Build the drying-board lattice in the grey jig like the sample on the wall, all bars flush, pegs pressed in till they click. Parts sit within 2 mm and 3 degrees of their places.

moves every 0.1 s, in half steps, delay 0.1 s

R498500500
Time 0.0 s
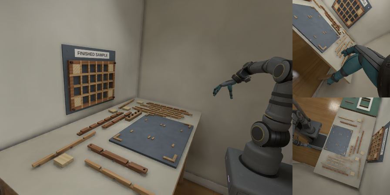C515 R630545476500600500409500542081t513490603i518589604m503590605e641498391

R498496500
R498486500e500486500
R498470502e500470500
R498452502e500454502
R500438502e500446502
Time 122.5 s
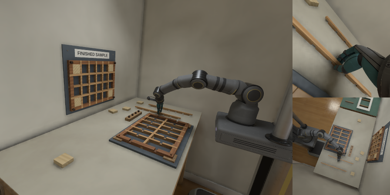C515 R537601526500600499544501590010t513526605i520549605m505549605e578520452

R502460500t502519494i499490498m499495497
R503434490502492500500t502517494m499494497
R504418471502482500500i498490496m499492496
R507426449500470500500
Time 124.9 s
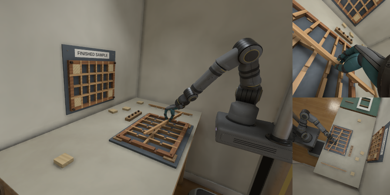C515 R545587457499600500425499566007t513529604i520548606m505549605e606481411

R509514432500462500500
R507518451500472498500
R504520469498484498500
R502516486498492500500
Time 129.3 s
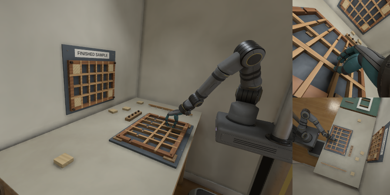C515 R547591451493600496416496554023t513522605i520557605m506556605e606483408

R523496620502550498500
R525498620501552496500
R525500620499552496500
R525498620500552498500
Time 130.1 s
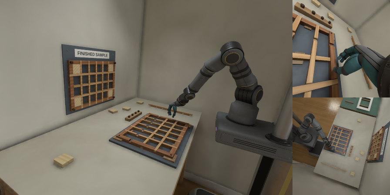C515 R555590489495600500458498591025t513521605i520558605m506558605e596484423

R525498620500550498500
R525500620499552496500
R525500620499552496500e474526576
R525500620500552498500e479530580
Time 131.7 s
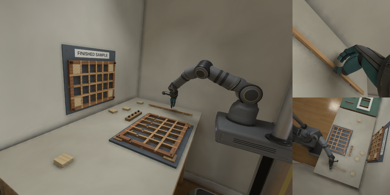C515 R567594549500600500545500589025t513521605i520558605m506558605e586506463

hold
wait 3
R498518498t500501500i500499500m500499500
R498536498t500504500i500498500m500497500
R500544498t500506500i500496500m500495500
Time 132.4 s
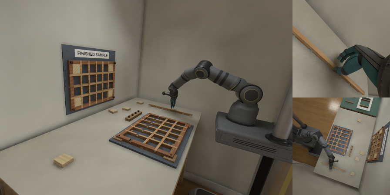C515 R567595549500600500545500589024t513521605i520558605m506557605e586506463

R500538500i500496500m500495500
R500522500t500505500i500496500m500495500
R500512500t500505500i500496500m500495500
Rt500505500i500496500m500495500
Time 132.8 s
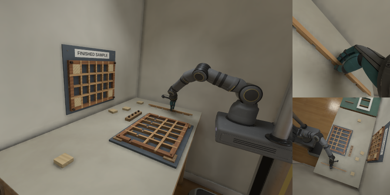C515 R567601549500600500545500589012t513527605i520553605m506551605e584510464

Rt500501500i500495500m500499500
Ri500495500
Rt500506498i500499499m499496498
Rt501513495i499497498m499494497
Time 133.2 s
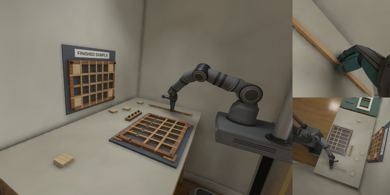C515 R567601549500600500545500589010t513528605i520549606m506550606e584511464

Rt501519493i499494497m499491496
hold
R500494502
R500472502
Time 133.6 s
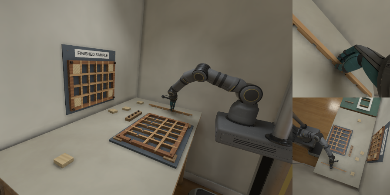C515 R567602549500600500545500589007t513530604i520550605m505550605e584511464

R500446498500498500500i498493497
R487426478500490500500
R473420453498478500500
R460438429498466500500
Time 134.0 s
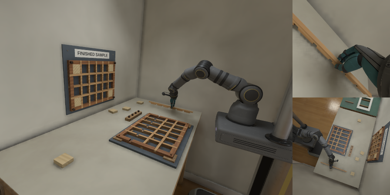C515 R566593547500600500542500591007t513530604i520550605m505549605e585506463

R452460416500458500500
R447480409500454500500
R444492405500452500500
R444498403498452500500
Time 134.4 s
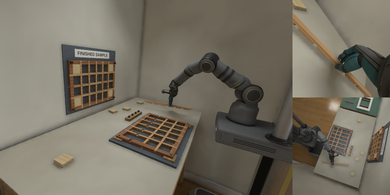C515 R558587534500600500520500598007t513530604i520550605m505549605e587496453

R446500403498452500500
R444500403498452500500
R444500403500452500500
R444500405500452500500
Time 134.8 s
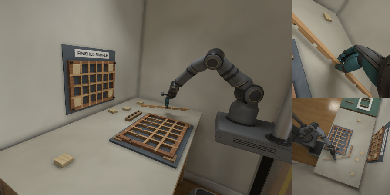C515 R549587518500600500493500600007t513530604i520550605m505549605e589491444

R444500405500452500500
R446498405498452500500
R444498403498452500500
R444500403498452500500
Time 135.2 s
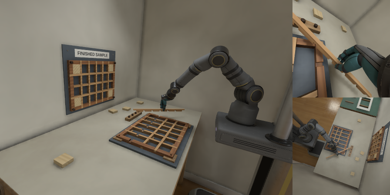C515 R540587503500600500467500594007t513530604i520550605m505549605e591488437

R444500405498452500500
R444500405500452500500
R444498405500452502500
R444498405500452502500
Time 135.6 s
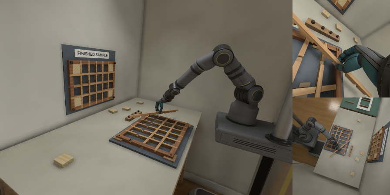C515 R531587487500600500443500582007t513530604i520550605m505549605e593486433

R444500405498452500500
R444504405498452500500
R446506407498454500500
R452510418498460500500
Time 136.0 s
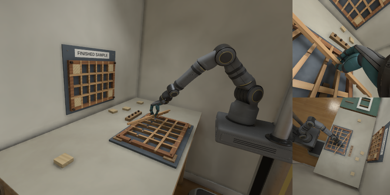C515 R522587471500600499423501564007t513530604i520550605m505549605e593485431

R462514433498468500500
R476516457498478500500
R487516478
R495512491500494502500
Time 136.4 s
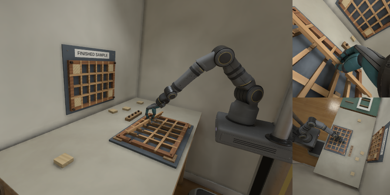C515 R516589461501600499413501550007t513530604i520550605m505549605e592487431

hold
hold
hold
hold
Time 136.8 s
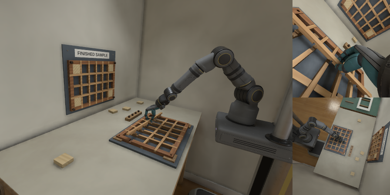C515 R515591460500600499412500548007t513530604i520550605m505549605e591488431

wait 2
R500498502504496499500
R498500502508494499500
R498510500510494499500
R498520498510498497500
R500524500508498497500
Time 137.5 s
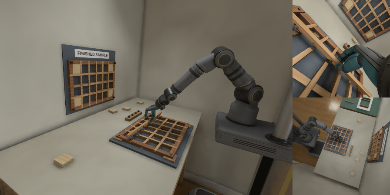C515 R515591460500600502411499546007t513530604i520550605m505549605e591489429

R500520500506498497500
R500512500506492497500
R500504500504486499500
R502502502504484499500
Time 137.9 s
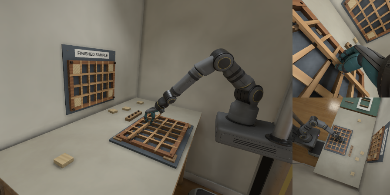C515 R515594460502600506411499545007t513530604i520550605m505549605e589492426

R502502502502484500500
R502506502498490500500
R500510502494498503500
R501514504490504503500t500516495i499492498
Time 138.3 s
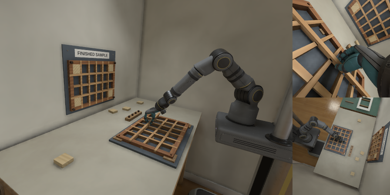C515 R515595460502600508407499537007t513530604i520550605m505549605e589491428

R501514504490508503500
R503514504490506503500
R503512504492504503500
R502510502494502503500
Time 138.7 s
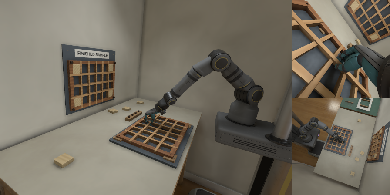C515 R515597460500600503408499540007t513530605i520550605m505549605e588492429

hold
hold
hold
hold
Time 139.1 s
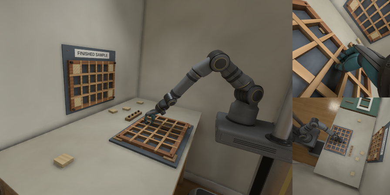C515 R515599460499600501409499541007t513530605i520550605m505549605e587493430

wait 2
R500502502t500508497i499496498m500496498
Rt500499500i500499500m500499500
Ri500501500m500501500
R500500502t500499500i500502500m500502500
R500496500t500499500i500502500m500502500
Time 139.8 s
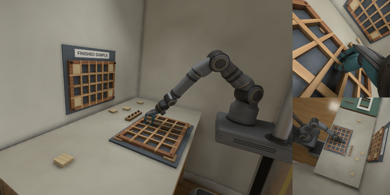C515 R515599460499600501409499541010t513528605i520551605m505551606e587493430

R500490502t500498500i500503500m500503500
R501470504500502500500t500494500i500505500m500504500
R504450512500506500500t500497500i500501500m500501500
R512446531500518500500t500494499i500506500m500505500
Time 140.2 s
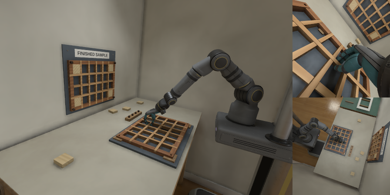C515 R515596460499600501409499541017t513525605i520555605m505554605e588492431

R521456550498530498500t500490499i500510500m500510500
R524474557498534498500t500485500i500515500m500515500
R522488553498532498500t500482500i500517500m500517500
R516496538500522498500t500483500i500516500m500516500
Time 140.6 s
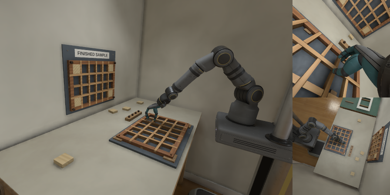C515 R518590467499600500416499554041t513513605i520567605m506566606e592487432

Ri500510500
hold
hold
hold
hold
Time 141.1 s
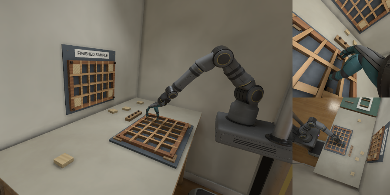C515 R520590471500600500420500560068t512499605i520580606m506579606e592487432

B507499500
B518498500
B531496500
B543494500
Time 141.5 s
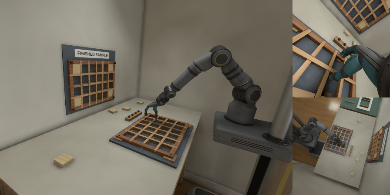C515 R516589473500600500420500560068t512499604i520580606m506579606e589487433

B553493500
B560492500
B564491500
B564491500
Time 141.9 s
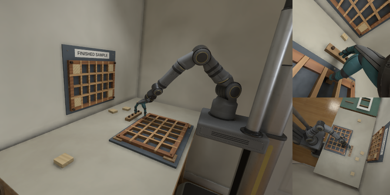C515 R496590486500600500420500560068t512499604i520580606m506579606e571487445

B562492500
B557493500
B550493501
R502498500 B539494500
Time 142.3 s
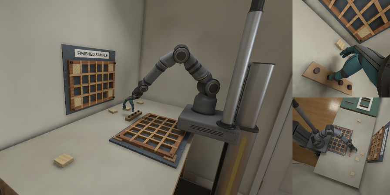C515 R475590499500600500420500560068t512499604i520580606m506579606e549487459

B527496500
B513499500
hold
hold
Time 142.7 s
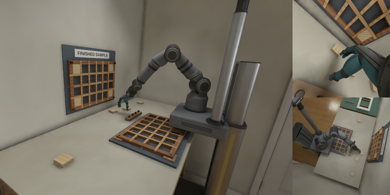C515 R466590505500600500420500560068t512499604i520580606m506579606e539487466

hold
hold
hold
hold
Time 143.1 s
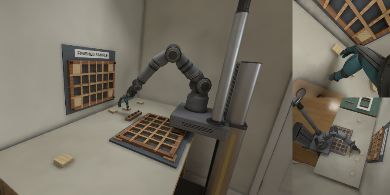C515 R467590504500600500420500560068t512499604i520580606m506579606e539487465

R478500513
R451500527
R419502544
R401502554
R404508552
